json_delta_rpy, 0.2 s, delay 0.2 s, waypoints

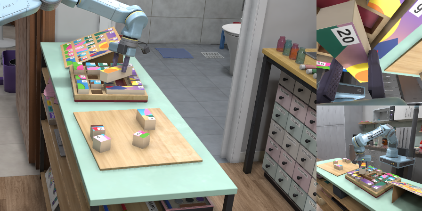R 659 248 104, -15 -19 -97, 78 -63 0, 39. Base. Camera 678 -1659 763, 6 92 -39, 99 -3 10

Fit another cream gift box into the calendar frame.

{"arm": {"position": {"x": 6.6, "y": 59.8, "z": 0.0}, "rotation": {"roll": 0.1, "pitch": 0.1, "yaw": 43.5}, "grip": 0.46}, "base": {"forward": -0.2, "left": 0.3, "turn_left": 0.0}}
